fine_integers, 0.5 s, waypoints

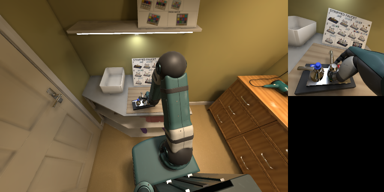R 531 48 105, 21 38 -90, 89 -46 1, 17, tips 15 25 124, 15 70 126, 7 43 69. Base. Head -12 52. Camera 14 157 821, 61 -13 -78, -21 -98 0
53137,4756,10546,-24503,-14891,-5616,1726,1501,2452,12380,1505,7009,12563,671,4348,6948,0,0,0,-2110,9003

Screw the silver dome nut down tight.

53197,5124,10790,-18285,-28031,2067,1802,1501,2352,12480,1513,6941,12559,574,4308,7463,0,0,-1,-2110,9003
